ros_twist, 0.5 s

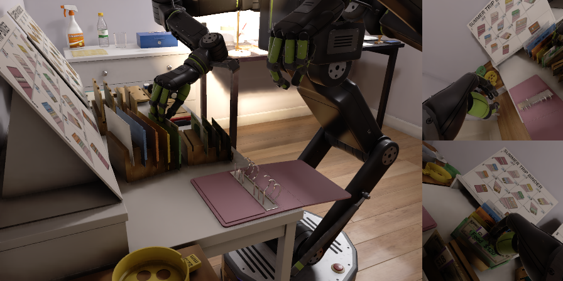R 489 63 113, 35 3 -94, 89 29 34, 0, tips 17 46 122, 21 60 127, 4 58 126, -10 40 66, -21 39 59. L 366 372 265, 0 0 -100, -100 0 0, 11, tips 15 -34 124, 24 -60 125, 6 -61 125, -10 -40 66, -22 -39 59. Base. Camera 752 850 418, -40 -82 -41, -90 44 0

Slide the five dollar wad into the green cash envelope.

right_twist: {linear: {x: -0.011, y: 0.003, z: 0.046}, angular: {x: 0.02, y: 0.02, z: -0.05}}
right_gripper: {position: 0.006}
right_thumb: {thumb_x: -0.001, thumb_y: -0.013, thumb_z: 0.002}
right_index: {index_x: 0.001, index_y: 0.013, index_z: 0.000}
right_middle: {middle_x: -0.001, middle_y: 0.008, middle_z: -0.001}
right_ring: {ring_x: 0.000, ring_y: 0.000, ring_z: 0.000}
right_little: {little_x: 0.000, little_y: 0.000, little_z: 0.000}
left_twist: {linear: {x: 0.000, y: 0.000, z: 0.000}, angular: {x: 0.00, y: 0.00, z: 0.00}}
left_gripper: {position: 0.011}
left_thumb: {thumb_x: 0.000, thumb_y: 0.000, thumb_z: 0.000}
left_index: {index_x: 0.000, index_y: 0.000, index_z: 0.000}
left_middle: {middle_x: 0.000, middle_y: 0.000, middle_z: 0.000}
left_ring: {ring_x: 0.000, ring_y: 0.000, ring_z: 0.000}
left_little: {little_x: 0.000, little_y: 0.000, little_z: 0.000}
cmd_vel: {linear: {x: 0.000, y: 0.000}, angular: {z: 0.000}}
